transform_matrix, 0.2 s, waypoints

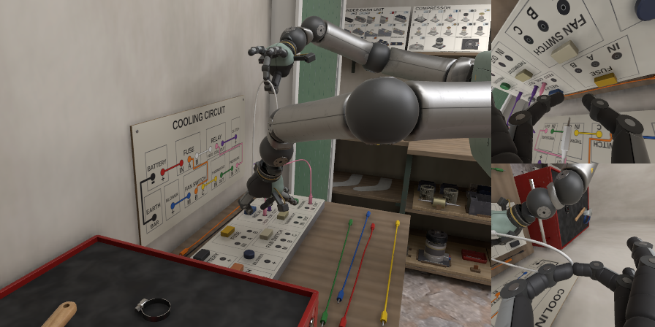R 636 56 454, 11 90 -41, 5 41 91, 0, tips 0 -9 128, 23 77 145, 0 6 131, -23 77 145. L 645 84 120, 31 -46 -83, 73 67 -9, 24, tips 0 21 145, 23 -103 129, 0 -20 147, -23 -100 131. Base. Camera 381 1023 544, 29 -91 -29, -95 -30 1
right matrix: -0.993 0.050 0.106 0.636 0.117 0.412 0.904 0.056 0.002 0.910 -0.415 0.454; gripper: 0.000; thumb: 0.000 -0.009 0.128; index: 0.023 0.077 0.145; middle: 0.000 0.006 0.131; ring: -0.023 0.077 0.145
left matrix: -0.605 0.732 0.313 0.645 0.580 0.674 -0.457 0.084 -0.546 -0.095 -0.833 0.120; gripper: 0.024; thumb: 0.000 0.021 0.145; index: 0.023 -0.103 0.129; middle: 0.000 -0.020 0.147; ring: -0.023 -0.100 0.131
base: 0.000 0.000 0.000

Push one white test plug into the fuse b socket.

right matrix: -0.993 0.051 0.106 0.637 0.117 0.412 0.904 0.056 0.002 0.910 -0.415 0.454; thumb: 0.000 -0.002 0.124; index: 0.023 0.078 0.145; middle: 0.000 -0.007 0.123; ring: -0.023 0.078 0.145
left matrix: -0.516 0.821 0.245 0.650 0.660 0.563 -0.497 0.084 -0.546 -0.095 -0.833 0.130; thumb: 0.000 0.022 0.145; middle: 0.000 -0.019 0.147; ring: -0.023 -0.103 0.128
